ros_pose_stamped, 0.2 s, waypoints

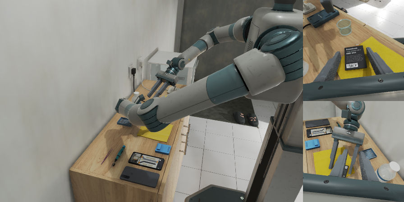R 539 -191 168, 41 71 -57, 87 -50 0, 34. L 511 -160 34, -49 -63 -60, -79 61 0, 74. Base. Camera 283 878 726, 21 -86 -47, -97 -25 3
right_pose: {position: {x: 0.5393, y: -0.1912, z: 0.1677}, orientation: {x: -0.766, y: -0.444, z: -0.403, w: 0.231}}
right_gripper: {position: 0.0337}
left_pose: {position: {x: 0.5106, y: -0.1603, z: 0.0342}, orientation: {x: 0.394, y: -0.804, z: 0.198, w: 0.400}}
left_gripper: {position: 0.0743}
base: {forward: 0.0000, left: 0.0000, turn_left: 0.000}

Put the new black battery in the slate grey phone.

right_pose: {position: {x: 0.5395, y: -0.1910, z: 0.1679}, orientation: {x: -0.766, y: -0.444, z: -0.403, w: 0.231}}
left_pose: {position: {x: 0.5068, y: -0.1632, z: 0.0239}, orientation: {x: 0.394, y: -0.803, z: 0.198, w: 0.400}}
base: {forward: -0.0001, left: 0.0000, turn_left: 0.000}
